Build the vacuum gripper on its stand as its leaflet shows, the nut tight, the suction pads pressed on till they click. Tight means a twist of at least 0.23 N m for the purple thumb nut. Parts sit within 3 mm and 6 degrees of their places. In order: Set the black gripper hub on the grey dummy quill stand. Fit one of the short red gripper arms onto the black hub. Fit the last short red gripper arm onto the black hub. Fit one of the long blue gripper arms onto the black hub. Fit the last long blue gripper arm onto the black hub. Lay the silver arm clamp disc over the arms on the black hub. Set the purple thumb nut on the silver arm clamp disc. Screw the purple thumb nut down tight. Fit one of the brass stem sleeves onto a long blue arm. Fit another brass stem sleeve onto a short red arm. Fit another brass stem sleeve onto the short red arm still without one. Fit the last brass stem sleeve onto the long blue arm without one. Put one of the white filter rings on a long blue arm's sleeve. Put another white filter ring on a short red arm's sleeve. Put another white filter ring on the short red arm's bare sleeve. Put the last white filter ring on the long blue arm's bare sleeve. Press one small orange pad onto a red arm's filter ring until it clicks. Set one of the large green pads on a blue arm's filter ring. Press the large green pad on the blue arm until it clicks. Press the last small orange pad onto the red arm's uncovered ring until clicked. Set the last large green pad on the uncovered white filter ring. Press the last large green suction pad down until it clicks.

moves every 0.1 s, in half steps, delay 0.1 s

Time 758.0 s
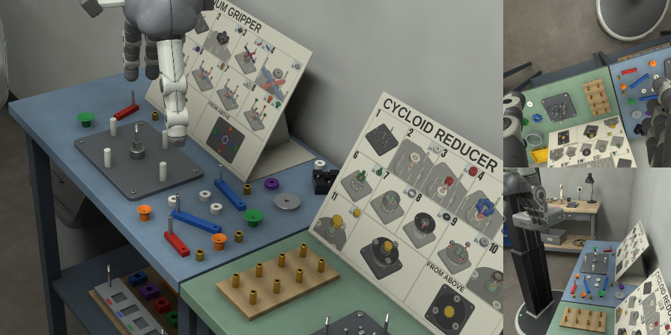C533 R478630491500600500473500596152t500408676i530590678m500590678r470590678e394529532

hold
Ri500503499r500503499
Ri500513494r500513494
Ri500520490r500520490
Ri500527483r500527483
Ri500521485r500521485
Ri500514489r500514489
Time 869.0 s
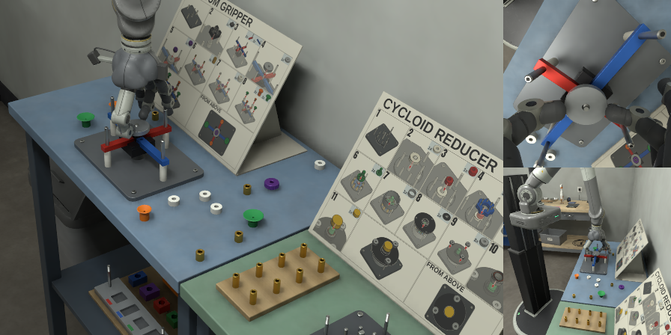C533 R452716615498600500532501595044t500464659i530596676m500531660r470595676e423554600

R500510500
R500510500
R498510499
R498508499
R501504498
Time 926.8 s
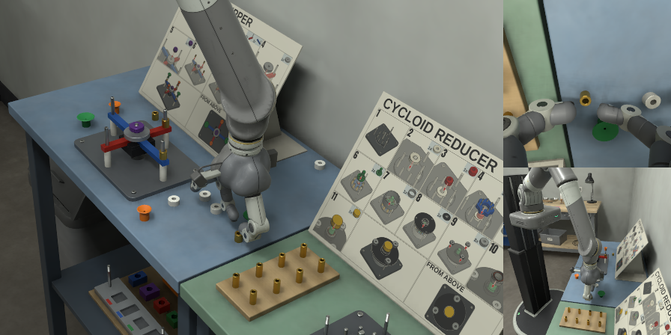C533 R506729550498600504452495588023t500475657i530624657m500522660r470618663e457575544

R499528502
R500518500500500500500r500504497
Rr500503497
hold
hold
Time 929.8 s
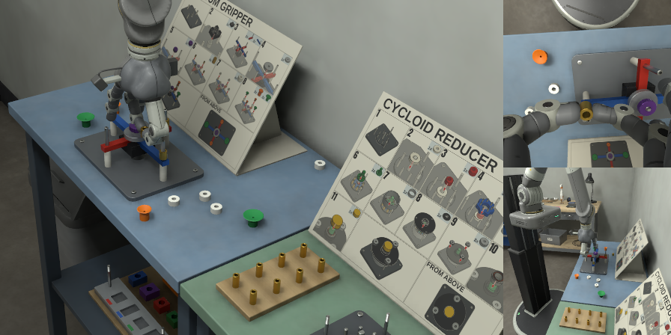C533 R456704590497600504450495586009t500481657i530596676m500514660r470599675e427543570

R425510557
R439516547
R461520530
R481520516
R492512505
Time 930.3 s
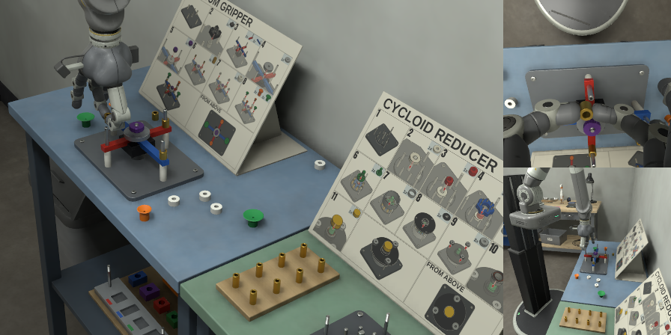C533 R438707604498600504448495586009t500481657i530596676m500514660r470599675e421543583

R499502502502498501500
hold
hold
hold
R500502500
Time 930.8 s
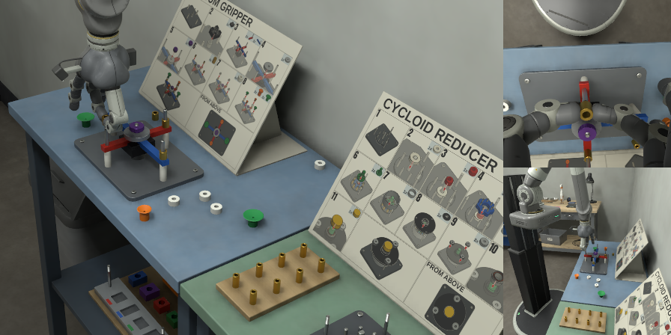C533 R437709605497600505448495585009t500481657i530596676m500514660r470599675e422544584

R500504500
R500504500
R500504500
R500506500
R500508500
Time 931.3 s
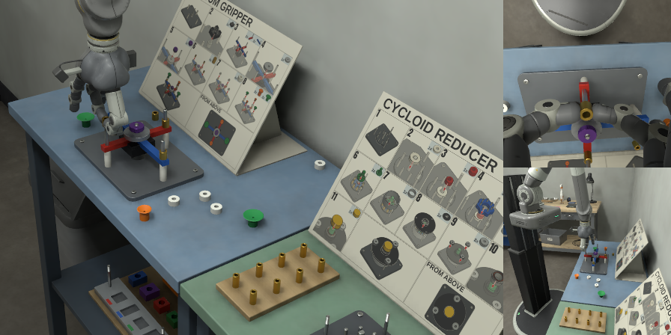C533 R437710605497600505448495585009t500481657i530596676m500514660r470599675e423545584

R500510500
R500510500
R500510500
R501510498
R501510498
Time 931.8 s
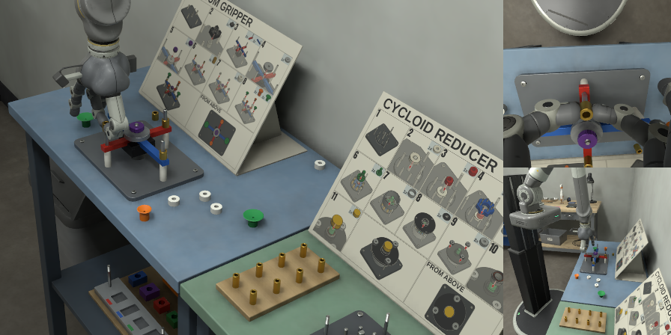C533 R437713605497600505448495585009t500481657i530596676m500514660r470599675e425547586

R500510500
R500510500
R500510500
R500510500
R498510499
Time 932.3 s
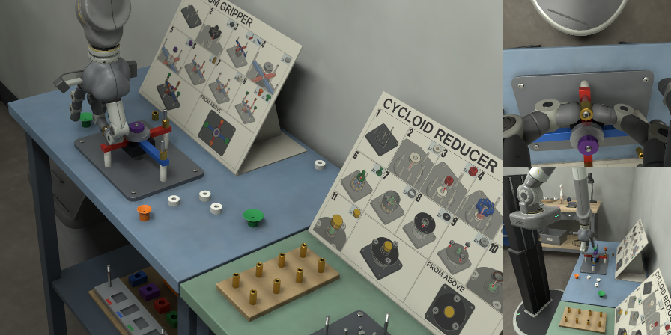C533 R437716605497600505448495585009t500481657i530596676m500514660r470599675e428549587

R498510499
R500510500
R500508500
R500508500
R500510500
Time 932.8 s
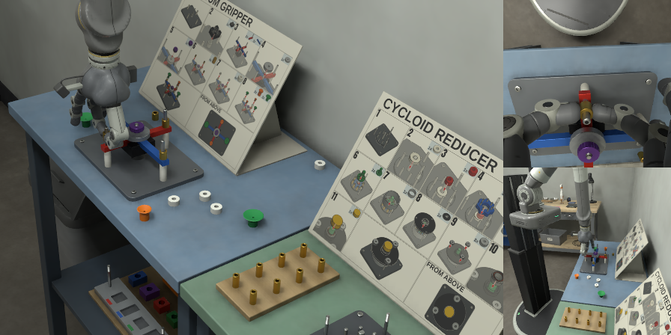C533 R437718605497600505448495585009t500481657i530596676m500514660r470599675e430552588

R500510500
R500510500
R500508500
R500506500
hold
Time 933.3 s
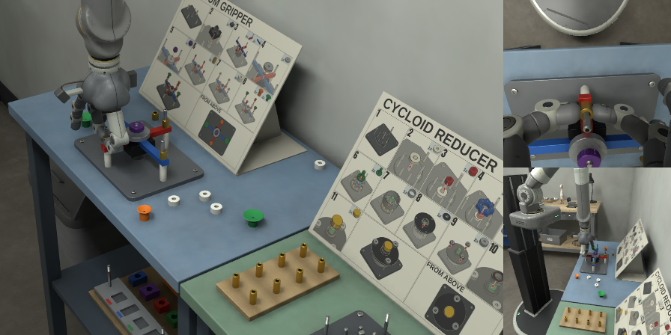C533 R437721605497600505448495585009t500481657i530596676m500514660r470599675e432554590

hold
R500498500t500504498m500493497r500499500
Rt500501499m500498499
Rt500499500m500501500r500501500
R500496500t500498500m500502500r500501500
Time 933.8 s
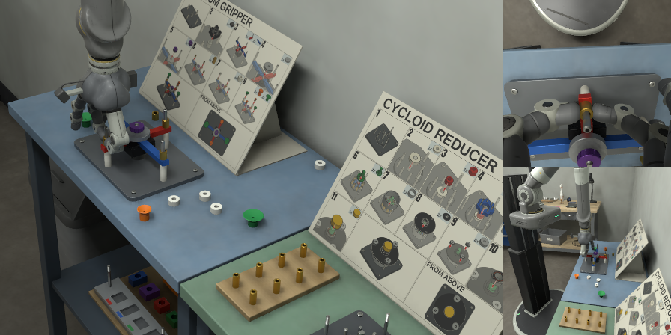C533 R437721605497600505448495585011t500481657i530596676m500515660r470598675e432554590

R500476500499502502500t500497500m500503500
R499456502499508502500t500496500m500504499
R501446510499524502500t500495500i500514493m500505500r500512492
R500446519496542502500t500498500i500520489m500504500r500519488e440460503
R502456527495556504500i500519488r500520487e441470520
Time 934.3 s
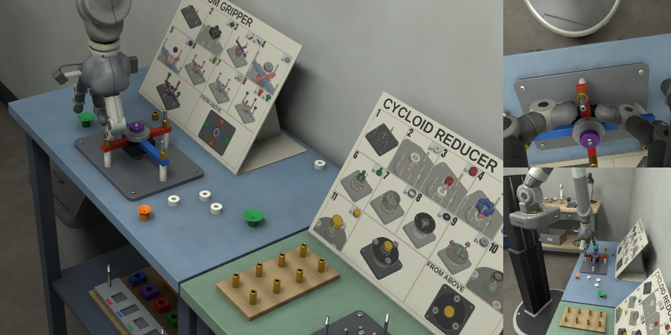C533 R437711606497600504460495591021t500476657i530603672m500520660r470605672e425547586

R502470534495566504500i500514490r500514489
R502482534494570506500i500510492
R503488537496572507500t500500501i500507494r500505496
R502492539498570508500
R499496539498570508500i500504497
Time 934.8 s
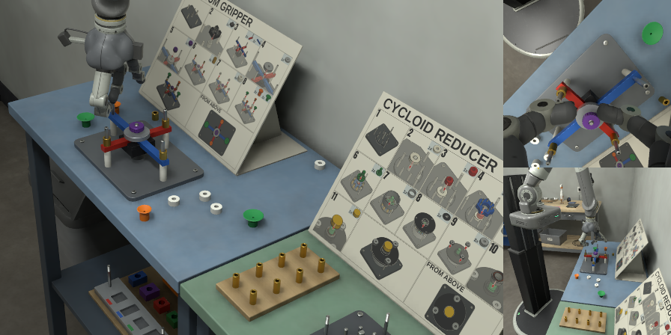C533 R438705616494600503524498597022t500476658i530621660m500522660r470620662e413543594

R500498542498570508500r500505496
R500500542499570506500i500503497
R500502542500570504500i500501499r500502498e481510531
R501502545502570504500e480510530
R500502547503570502500
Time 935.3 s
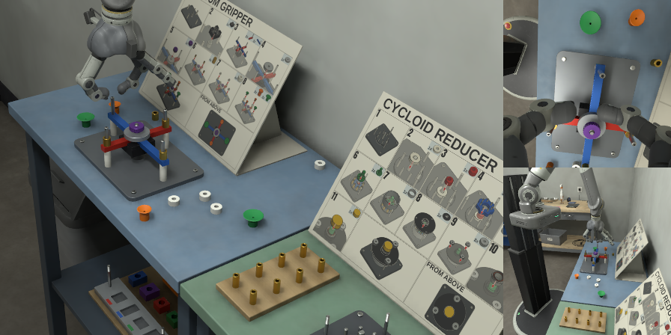C533 R438705627491599507580503560022t500476658i530625657m500522660r470625657e408546602

R501504548503570499500
R501504548499570497500
R502506550498570496500
R505508553499570495500
R509510550497572493500
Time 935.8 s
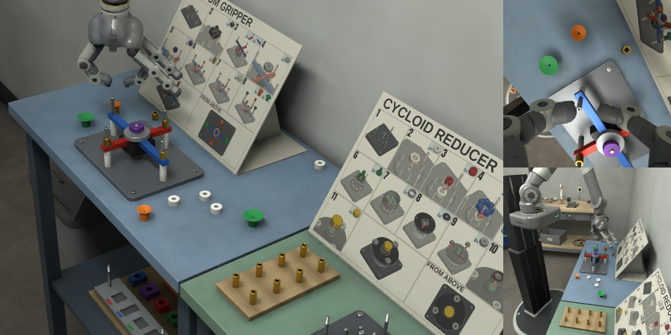C533 R439706641499599511600502495022t500476658i530625657m500522660r470625657e399549613

R514512546494572494500
R518516546491570495500
R528524543492570498500
R536530536493570500500e457586567
R546538528493570503500e481592561
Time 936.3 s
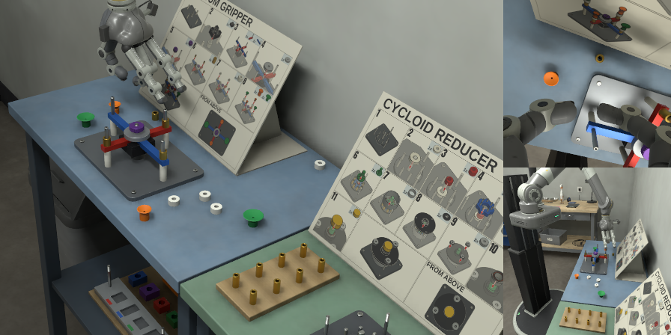C533 R444710652506600503579497438022t500476658i530625657m500522660r470625657e381563630

R549544523495568504500
R547552515496556502500
R539554510498542503500
R523542505501524503500
R509528501502510501500
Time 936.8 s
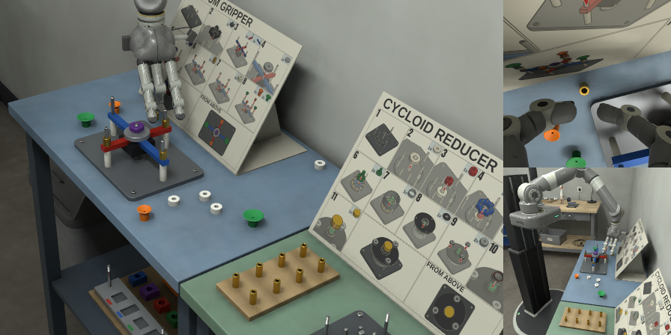C533 R456724658501600494530494405022t500476658i530625657m500522660r470625657e383588643

R501514498
R501504498501500498500
hold
R500500500r500498502
R500502500
R500514500
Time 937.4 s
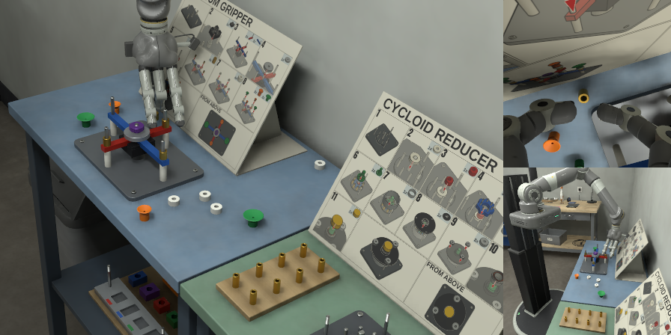C533 R457727658501600494528494404022t500476658i530625657m500522660r470626656e385591644

R499530502r500498501
R498540499r500498502
R500546496r500493506
R501542491r500492508
R501536491r500487513
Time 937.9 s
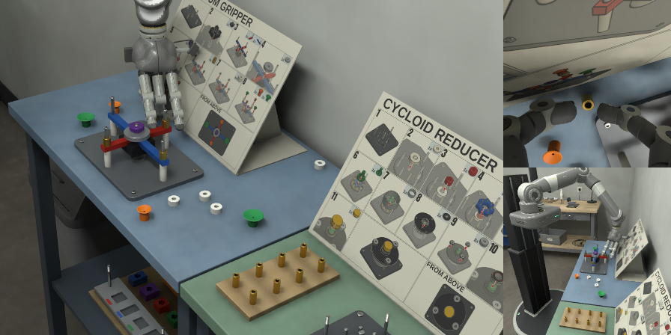C533 R456732659503599489527489404022t500476658i530625657m500522660r470636645e384598646

Rr500486514
R500526493r500484516
Rr500482517
Rr500480519
Rt500504500m500496500r500482518
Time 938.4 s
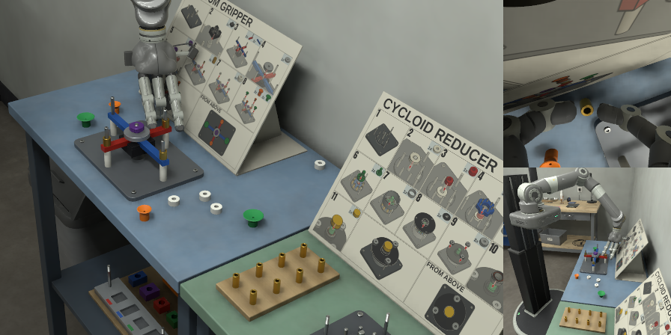C533 R457734659504599484527484405022t500476658i530625657m500522660r470636645e382602647

Rt500505500m500495500r500487513
R500522493525500506500t500505500m500495500r500488512
R500520493t500504500m500495500r500488513
Rt500503500m500495500
Rt500503500m500495500
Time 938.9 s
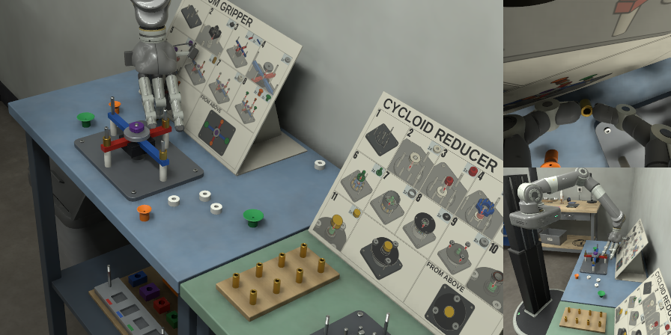C533 R457734659504599484527484405011t500481658i530625657m500516660r470636644e382602647

R500520493524500507500t500500499m500499499r500488513
Rt500502498i500497503m500495497
R500516493i500493506
R499494490522498506500i500493506m500495498
R499468486522494506500
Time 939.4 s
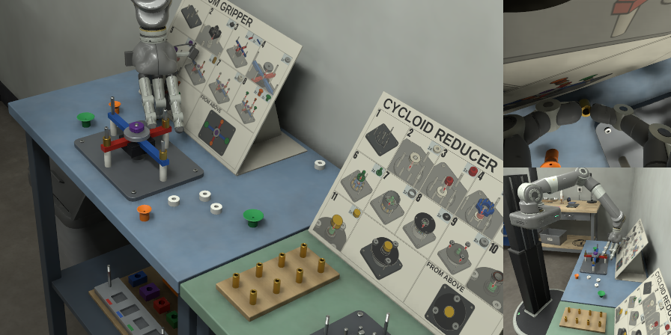C533 R457734659504599485527485405008t500482658i530620661m500513659r470636645e382601647

R496436479521486504500t500503499i500495504m500495498r500489511
R492412474518476502500t500504498i500494504m500494497r500489510e502390462
R483402466512460500500i500494504m500493497r500492507
R474408458507446497500t500505497i500494504m500492496r500494505
R469426455503436495500i500492505r500496503
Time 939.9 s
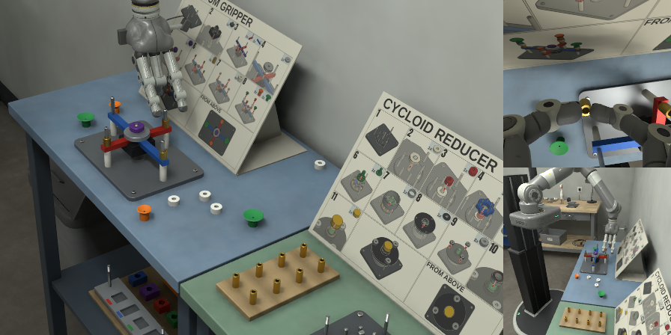C533 R454713652505600496549494413007t500482658i530612667m500513660r470615665e381579640

R465448453501430494500t500506497i500492505m500491495r500496503
R462468455502428492500i500492505m500490495r500496503
R463484456502428492500i500493504r500497502
R464500459501432494500
R466510463500436496500
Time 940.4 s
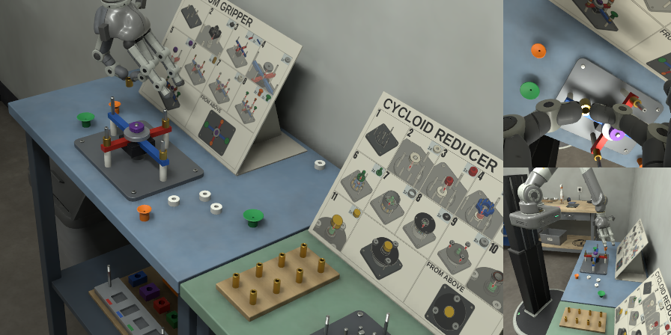C533 R444703640513599505592490463007t500482658i530601674m500513660r470609669e383553621

R473516472500448496500i500497501r500498501e555476456
R481518481502464497500e552490469
R484522483501472498500i500497501r500497502e561496469
R487522487501476498500i500497501r500496502
R492524490500482500500
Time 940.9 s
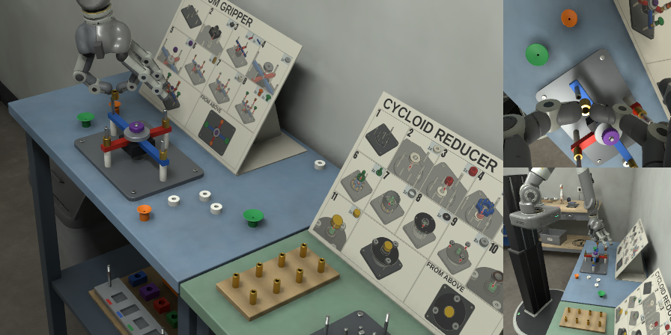C533 R438708634513598511599486503007t500482658i530596676m500513660r470606671e398546609

R495520497500488500500
R495512501r500497502
R498504499m500492495r500496502
Rt500505498m500493496
Rt500503499i500501500m500495498r500499500
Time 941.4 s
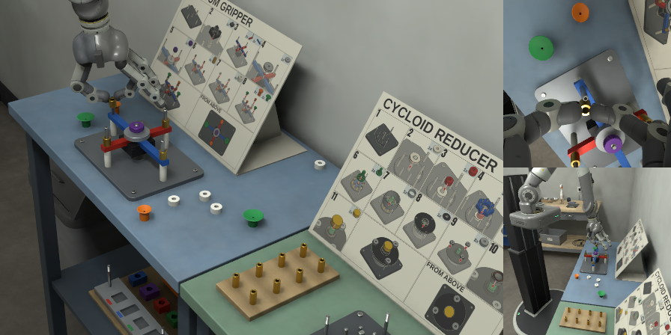C533 R437711633513598512598486510007t500482658i530595676m500513660r470600675e409548605

Ri500504498
R496498502497500501500i500505498m500495497
R497492505494500499500i500505497r500502499
R498488511493500496500
R498490511493500496500
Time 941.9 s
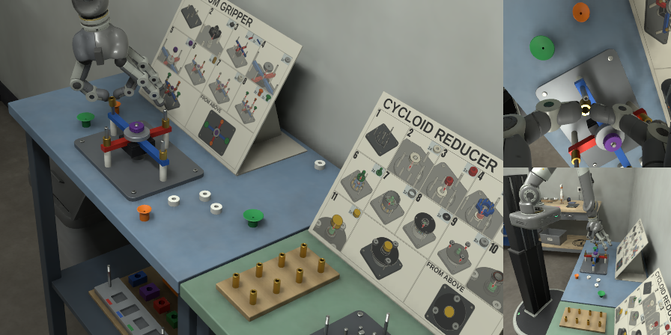C533 R436710634513599510598486511007t500482658i530600674m500512660r470600674e402548609

R499490509492500498500t500504498i500499501m500494497r500499500
R498488511492500498500t500505497i500497502m500493496r500498501
R497486512492500498500i500496502m500492496r500497501
R499490506493500496500t500506497i500496502m500491495r500496502
Rr500496502
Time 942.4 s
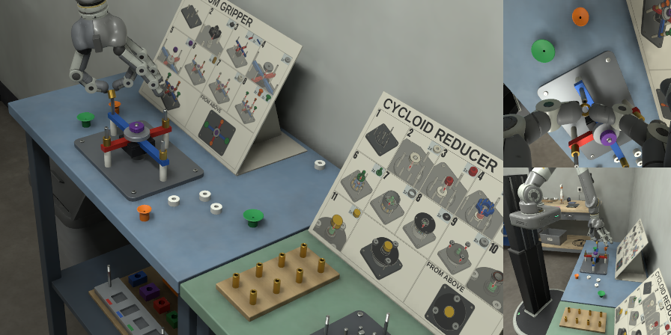C533 R436707637515599503598484511007t500482658i530597675m500512660r470598675e384550618

Rt500505497i500498501m500493496r500497501
Rt500503498m500496498r500499500
Ri500503499r500503498
R500498500505496503500i500505498r500505498
R500496500513494506500i500505498r500505498
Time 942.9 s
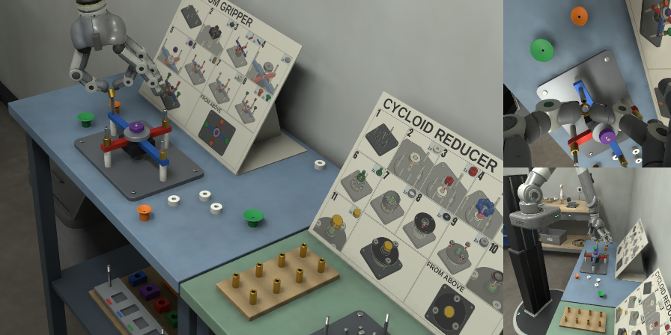C533 R436707636517599502598483511007t500482659i530596676m500512660r470596676e381551619

R502494497515492507500i500503498r500504498
R500494496514492508500t500504498i500500499m500494497r500499500e577478446
R500494500514492508500t500505497i500498501m500493496r500497501e574482444
R500496500514492508500i500496502m500492496r500496502e575488443
R502496497512494507500t500506496i500496502m500491495r500497502
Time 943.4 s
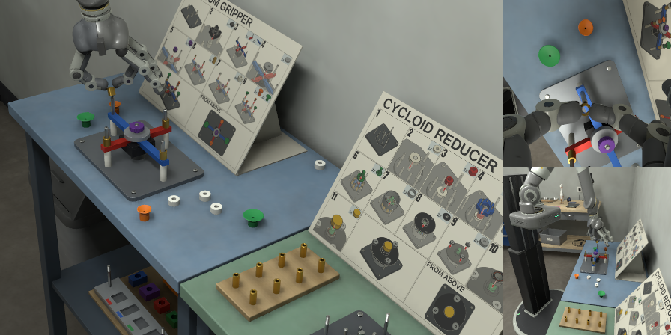C533 R436706637509598516598488517007t500482658i530599674m500512660r470599674e400545606

R501496498512494507500r500497502e569496444
R500498500512492507500i500498501e569500441
R501498498515490509500i500498501e565506444
R502500497520488513500r500499500
R504500498526484516500
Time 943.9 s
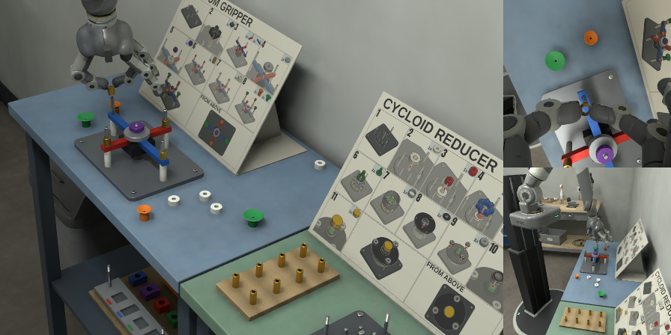C533 R436705636501596528597492524007t500482658i530595676m500512660r470595676e417544592

R504502500525482517500
R503504499523484516500
R502504497521486515500
R502502497518486516500
R502502497515488514500
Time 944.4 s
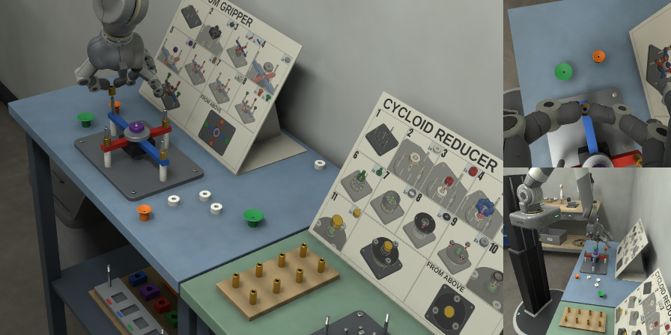C533 R436705637484588545593498536007t500482658i530595676m500512660r470594676e431550582

R501502498511492509500
hold
Rt500505497m500492496
Rt500504498m500495497
Rt500503498i500503499m500496498r500503499
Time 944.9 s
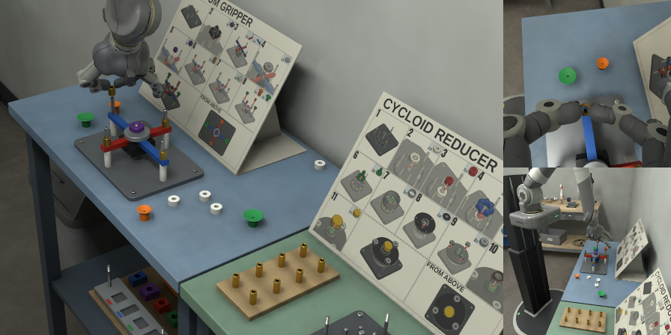C533 R436705637475583551591501542007t500482658i530595676m500512660r470595676e436553580

Ri500505498r500505498
R500502500497500501500i500505497r500506497
R502504501i500504498
R502504501498498499500
R501506498498498499500
R499508497498500499500
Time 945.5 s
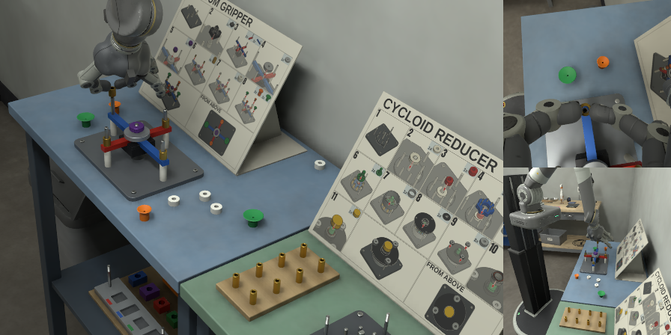C533 R436706637475583549590502543007t500482658i530601673m500512660r470601673e436554581

R500510500i500501499r500501499
R499510502
R500510500
R500508500
R500508500
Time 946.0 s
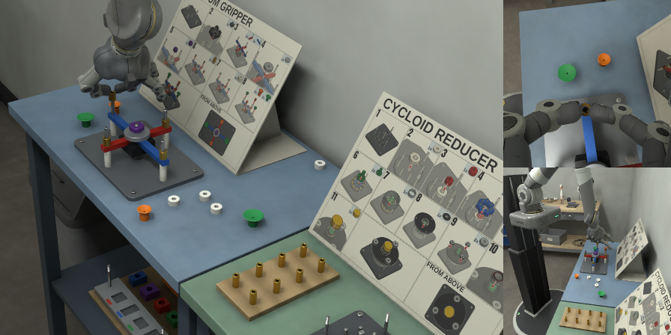C533 R436709637475584549590502543007t500482658i530602672m500512660r470602672e438556581

R500510500
R500512500
R500510500
R500510500
R500510500
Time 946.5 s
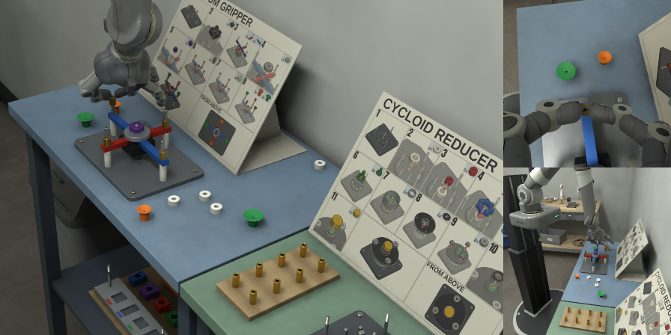C533 R436711637475584549590502543007t500482658i530602672m500512660r470602672e440558581

R500510500
R500510500
R500510500
R500510500
R500510500
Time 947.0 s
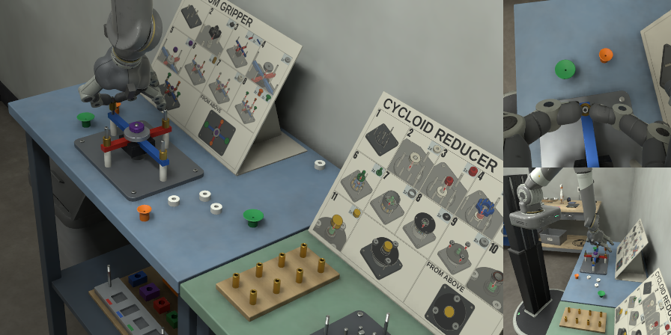C533 R436714637475584549590502543007t500482658i530603672m500512660r470602672e442561582

R500510500
R500508500
R500508500
R500508500
hold
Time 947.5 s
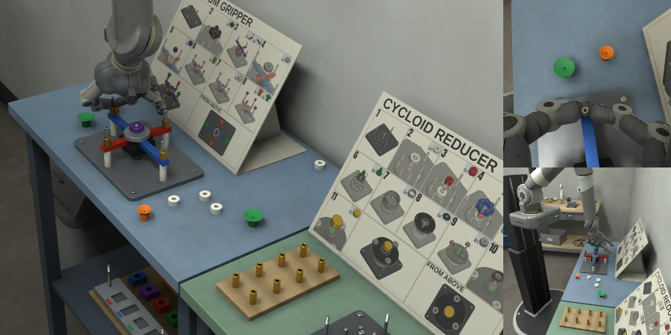C533 R436717637475584549590502543007t500482658i530603672m500512660r470602672e444563582

R500500500m500495497
Rt500504498i500497502m500494497r500497502
Ri500495503r500496503
Ri500494503r500495503
Ri500495502r500496502
hold
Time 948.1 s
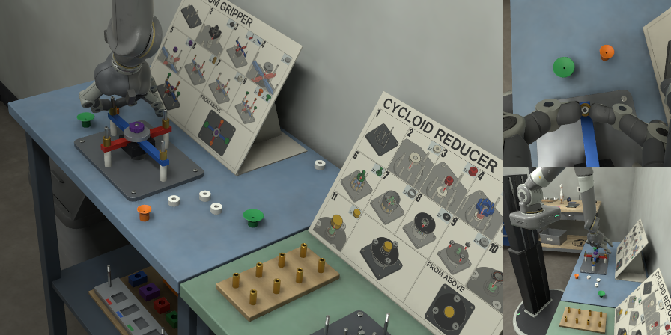C533 R436717637475584549590502543007t500482658i530598675m500512660r470599675e445563582

Rt500503498m500495497r500498501
R501498498t500501499i500501500m500498499r500500501
Rt500499500m500501500r500501500
Rt500498500m500502500r500501499
R500498500t500496500m500504500
R501482498t500494500i500505497m500507500r500506497
R506462494498500499500t500492500i500516491m500511500r500515491
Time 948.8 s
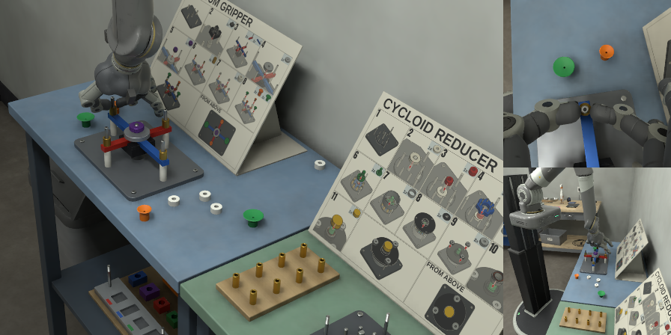C533 R436717637475584549590502543011t500480658i530597676m500514660r470597675e444563582

R525450475495500497500i500519489r500519488
R544452452489498495500i500518488r500518488
R560464433484498492500i500512490r500514490
R569476425482498491500t500499500i500508493
R573488423482498491500i500506495m500501500r500504496
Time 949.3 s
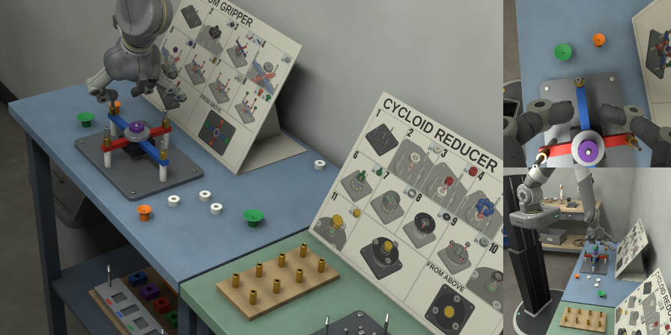C533 R445706627479588542590501543029t500473658i530619662m500525660r470620661e434551580

R576496422480498490500r500502498
R575504419479496492500
R574508421480496490500
R574514421480498490500e509516520
R574516421480498490500
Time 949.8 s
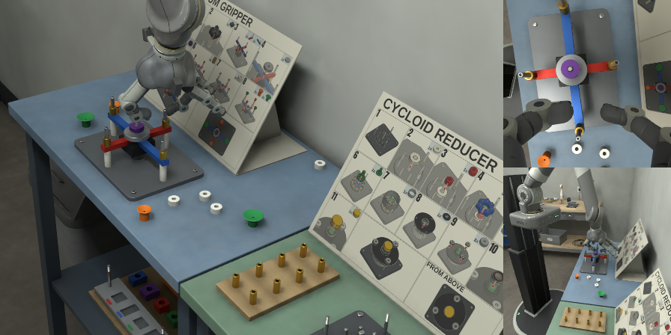C533 R465705605486595526589501545030t500472658i530625657m500526660r470624657e432550580

R573522423481498489500
R570530423481498489500
R568538424481498489500
R567544429481498489500
R555550440485498491500
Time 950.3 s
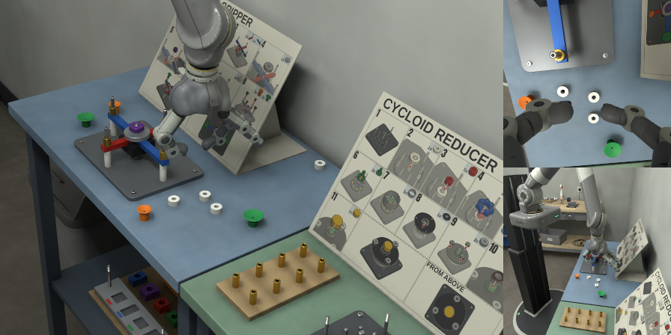C533 R485712583494599510589501546030t500472658i530625657m500526660r470624657e439558583

R542552455488498493500
R527546472493498493500
R512534488
R502520497
R501506498498500499500
